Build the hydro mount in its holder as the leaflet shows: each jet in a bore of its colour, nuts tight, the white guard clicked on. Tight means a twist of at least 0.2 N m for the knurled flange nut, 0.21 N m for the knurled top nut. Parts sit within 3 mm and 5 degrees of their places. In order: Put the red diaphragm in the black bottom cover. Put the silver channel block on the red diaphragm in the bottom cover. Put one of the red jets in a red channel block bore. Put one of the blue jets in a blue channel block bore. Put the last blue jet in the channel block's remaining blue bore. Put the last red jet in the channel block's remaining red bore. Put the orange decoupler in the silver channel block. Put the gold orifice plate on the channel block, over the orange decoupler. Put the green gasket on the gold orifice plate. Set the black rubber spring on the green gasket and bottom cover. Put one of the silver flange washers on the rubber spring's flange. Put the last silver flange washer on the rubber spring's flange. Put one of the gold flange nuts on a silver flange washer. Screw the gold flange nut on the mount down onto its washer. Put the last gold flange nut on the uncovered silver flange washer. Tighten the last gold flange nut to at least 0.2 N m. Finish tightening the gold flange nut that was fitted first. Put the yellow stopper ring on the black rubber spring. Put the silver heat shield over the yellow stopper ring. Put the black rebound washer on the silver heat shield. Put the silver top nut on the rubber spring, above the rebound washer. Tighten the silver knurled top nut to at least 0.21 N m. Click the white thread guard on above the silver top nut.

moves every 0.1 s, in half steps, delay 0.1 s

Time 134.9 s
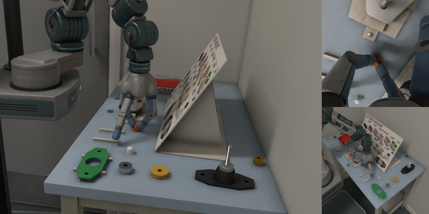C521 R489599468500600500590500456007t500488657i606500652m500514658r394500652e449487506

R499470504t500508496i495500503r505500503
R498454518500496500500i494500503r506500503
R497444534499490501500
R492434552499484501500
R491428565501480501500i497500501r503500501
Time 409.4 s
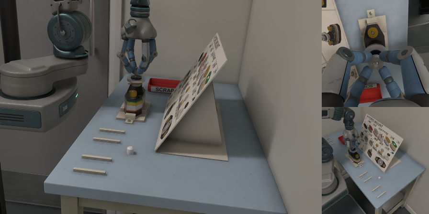C521 R485567505500600500449500586026t500478658i524500657m500523658r478500657e418477511

Ri484501493m502483492r514501494
Ri483501492m502484492r514501493
Ri484501493m502484492r514501494
R500502500500508500500i484501493m502484492r514501494
R500502500500544500500m502484492r514501494
R500502500500584500500i483501492m502484492r514501493
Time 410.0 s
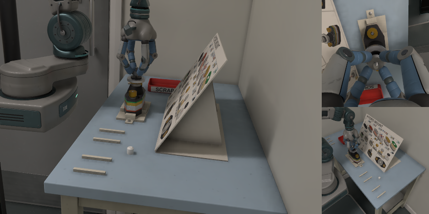C521 R485568505500600500460500592026t500478658i524500657m500523657r478500657e418477511

R500502500500604500500i483501492m502484492r514501493
R501502501500610500500i483501492m502484492r513501493
R501502501500610500500i484501492m502484492
R501502501500610500500m502484493r513501494
R501502501500610500500m503484493r513501494
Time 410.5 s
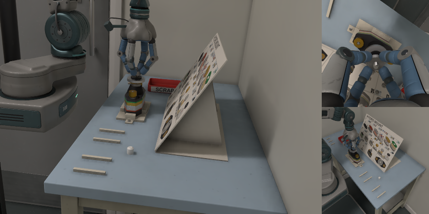C521 R485568505500600500552500585026t500478658i524500657m500523657r478500657e418476513

R501500501500610500500i484501493m503484493r513501494
R501500501500610500500m503484492
R503502503500610500500m503484492
R503500503500610500500m503484492
R504500501501610499500m503484493
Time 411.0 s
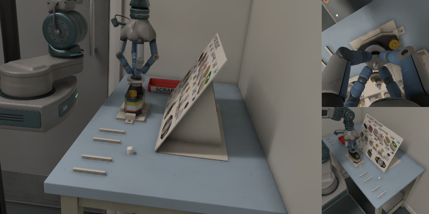C521 R485568505499600500600501503026t500478658i523500657m500523657r478500657e419476514

R504500501500610497500m503484493
R503500500499610499500m503484493
R503500500500610500500m503484493
R503500500501610499500i484500492m503484492
R503500500501610499500m503484492
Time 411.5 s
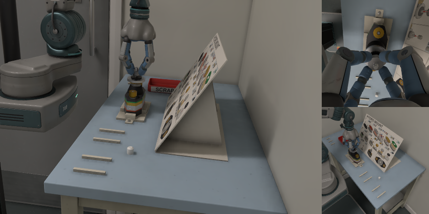C521 R485568505500600500557500418026t500478658i523500657m500523657r478500657e419476514

R503500500500610500500m503484492
R503500500500610500500m503484492
R503500500499610499500m503484492
R503500500499610499500m503484492
R503500500500610500500i484500493m503483492
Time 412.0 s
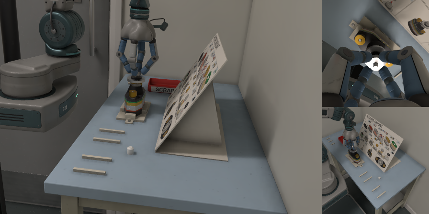C521 R485568505500600500472500404026t500478658i523500657m500523657r478500657e419476515

R501500499500610500500m503483492
R501500499500610500500m503483492
R501500499499610499500m503483493
R501500499500602500500t500508497i488500495m502487495r510500496
R500500500500564500500t500503499i496500498m501496498r504500498
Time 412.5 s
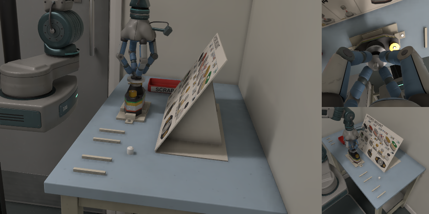C521 R485568505500600500404500471026t500478658i523500657m500524657r478500657e419476515

R499498499500518500500t500499500i501500500m500501500r499500500
R499498499500460500500t500497500i503500500m500503500r497500500
R499500499500416500500t500495500i505500500m500505500r495500500
R500500500500396500500t500494500i505500500m500506500r494500500
R500500500500392500500t500496500i502500500m500502500r496500500
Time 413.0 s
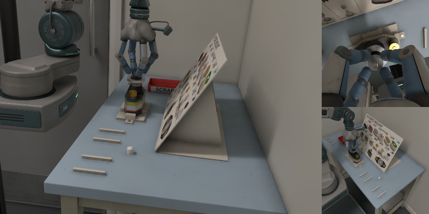C521 R485568505500600500417500444037t500473658i528500657m500529658r473500657e419476515

R500500500500392500500e501500504
R500500500500394500500
R499500501500394500500
R501500499500392500500
R500500497500392500500
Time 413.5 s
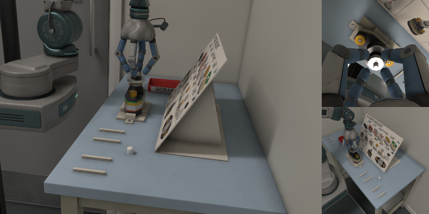C521 R485568505500600500501500400039t500471658i529500657m500529657r471500657e419476515

R500500500500392500500
R500500500500394500500
R500500500500394500500
R500500500500392500500
R500500500500392500500e503498503
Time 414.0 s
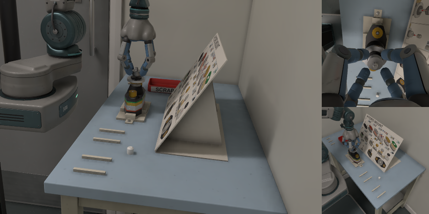C521 R485568505500600500577500437039t500471658i529500657m500529657r471500657e418476514

R500500500499394501500
R500500500499394501500
R500500500500392500500
R501500499500392500500
R499498499500394500500
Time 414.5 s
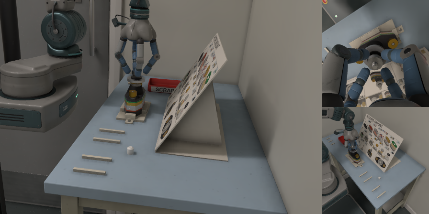C521 R485568505501600500592500538039t500471658i529500657m500529657r471500657e418476514

R500500500500394500500
R500500500500392500500
R500500500499392501500
R500500500499394501500e501500499
R500500500500394500500
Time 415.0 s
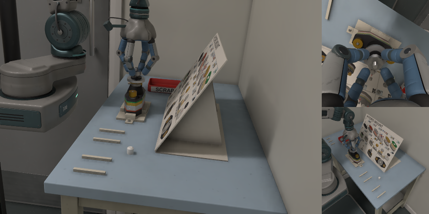C521 R485568505500600500520500598039t500471658i529500657m500529657r471500657e418476513

R500500500500392500500
R499500499500392500500
R501500499500394500500
R500500500500394500500
R500500500500392500500e499502496
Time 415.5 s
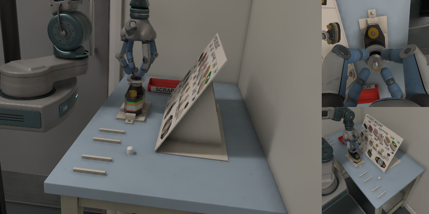C521 R485568505500600500430500572039t500471658i529500657m500529657r471500657e418477510

R500498500500400500500
R500500500500436500500
hold
hold
hold
